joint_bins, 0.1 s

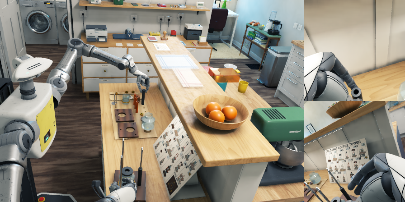R joints 19 68 3 88 -53 77 -170, 524 -359 1091, -29 82 -50, 94 33 0, 19, tips 16 33 134, 25 69 135, 6 68 135, -11 69 131. L joints 58 108 -67 109 105 -33 38, 584 541 1017, 11 -41 -91, -97 -25 0, 6, tips 16 -34 134, 17 -65 135, 7 -47 69, -11 -45 61. Torso joints 652. Base. Camera 591 -1080 1888, 3 86 -50, 100 1 8

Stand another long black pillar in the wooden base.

128 128 128 128 128 128 128 47 128 128 128 128 128 128 128 128 128 128 128 128 129 129 132 140 114 125 148 0 128 127 128 128 128 128 128 128 128 128 128 128 128 128 128 128
